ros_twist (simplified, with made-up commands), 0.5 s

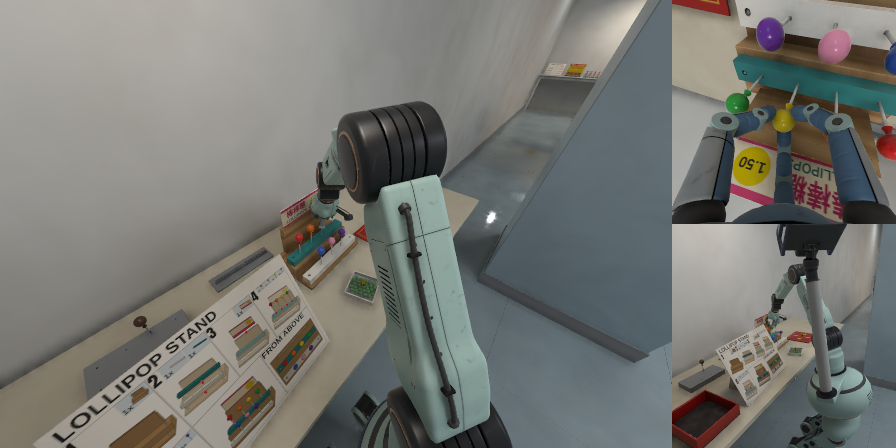R 505 -307 161, 39 -21 -90, 35 94 -7, 21, tips 0 -19 146, 15 9 147, -16 9 146. Base. Camera 32 146 670, 52 -58 -63, -75 -67 0

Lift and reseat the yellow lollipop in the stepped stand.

twist: {linear: {x: 0.005, y: 0.004, z: 0.050}, angular: {x: 0.00, y: 0.00, z: 0.00}}
gripper: {position: 0.006}
thumb: {thumb_x: 0.000, thumb_y: 0.000, thumb_z: 0.000}
index: {index_x: 0.000, index_y: 0.000, index_z: 0.000}
middle: {middle_x: 0.000, middle_y: 0.000, middle_z: 0.000}
cmd_vel: {linear: {x: 0.000, y: 0.000}, angular: {z: 0.000}}
